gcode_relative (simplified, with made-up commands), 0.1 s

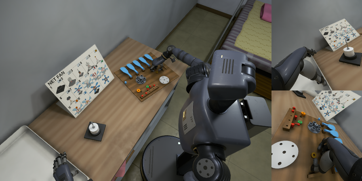R 239 -603 16, -2 13 -99, 94 33 2, 20, tips 17 22 106, 17 71 107, 6 44 74, -10 40 66, -22 39 59. L 668 213 151, 16 -54 -82, -67 55 -50, 96, tips 15 12 123, 21 -106 124, 4 -106 125, -13 -107 122, -28 -104 102. Base. Camera 358 361 1088, 2 -57 -82, -99 -11 5

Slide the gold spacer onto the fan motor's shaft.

T1 G91 G1 X-0.8 Y1.1 Z0.4 A1.8 B0.4 C-2.0 S20.7
